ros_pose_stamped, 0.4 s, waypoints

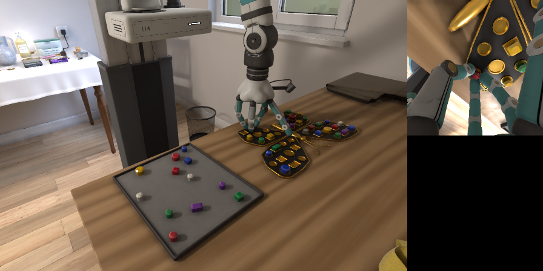R 484 122 23, 0 0 -100, 0 -100 0, 13, tips 0 -14 146, 108 -35 134, 9 12 147, -9 12 147, -108 -35 134. Camera 931 -385 385, -70 50 -52, 59 81 -2
pose: {position: {x: 0.4840, y: 0.1216, z: 0.0233}, orientation: {x: -1.000, y: -0.001, z: 0.000, w: 0.000}}
gripper: {position: 0.0125}
thumb: {thumb_x: 0.0000, thumb_y: -0.0136, thumb_z: 0.1464}
index: {index_x: 0.1077, index_y: -0.0346, index_z: 0.1339}
middle: {middle_x: 0.0087, middle_y: 0.0117, middle_z: 0.1468}
ring: {ring_x: -0.0088, ring_y: 0.0116, ring_z: 0.1465}
little: {little_x: -0.1077, little_y: -0.0346, little_z: 0.1335}

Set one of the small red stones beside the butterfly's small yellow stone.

pose: {position: {x: 0.4839, y: 0.1217, z: 0.0233}, orientation: {x: -1.000, y: -0.001, z: 0.000, w: 0.000}}
gripper: {position: 0.0145}
thumb: {thumb_x: 0.0000, thumb_y: -0.0148, thumb_z: 0.1465}
index: {index_x: 0.1080, index_y: -0.0351, index_z: 0.1331}
middle: {middle_x: 0.0097, middle_y: 0.0127, middle_z: 0.1468}
ring: {ring_x: -0.0098, ring_y: 0.0120, ring_z: 0.1468}
little: {little_x: -0.1080, little_y: -0.0348, little_z: 0.1330}
